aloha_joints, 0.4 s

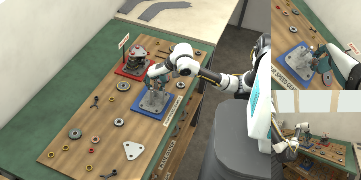R joints -1 24 128 18 -85 13, 415 -295 90, -1 0 -100, 100 2 -1, 27, tips 16 23 124, 25 63 126, 6 66 124, -10 42 56, -22 42 51. Torso joints 320. Camera 298 713 1074, 14 -70 -70, -98 -21 1
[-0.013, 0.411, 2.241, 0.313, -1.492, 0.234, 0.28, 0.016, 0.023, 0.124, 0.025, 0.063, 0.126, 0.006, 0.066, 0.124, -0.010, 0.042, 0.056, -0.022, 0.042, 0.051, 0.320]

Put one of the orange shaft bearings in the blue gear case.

[-0.055, 0.364, 2.169, 0.270, -1.389, 0.188, 0.13, 0.016, 0.039, 0.121, 0.023, 0.056, 0.124, 0.006, 0.060, 0.122, -0.010, 0.042, 0.057, -0.021, 0.041, 0.052, 0.320]
